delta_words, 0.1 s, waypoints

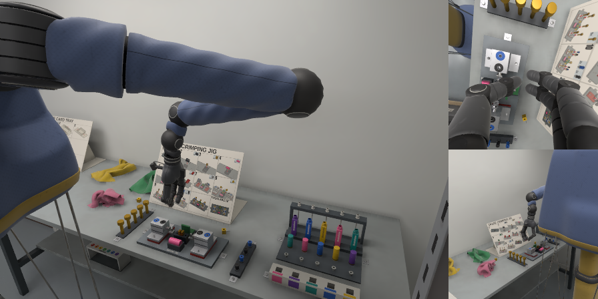R -215 607 967, -11 99 11, 29 -7 96, 8, tips 0 -15 173, 15 16 175, -15 15 176. Base. Camera 1543, -1 38 92, 100 3 0

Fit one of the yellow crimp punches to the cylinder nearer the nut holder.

R left 66 down 2 away 68 tipaway 3 ccw 4 tipleft 3 open 13t500492504i500505503m500506503 B499500500
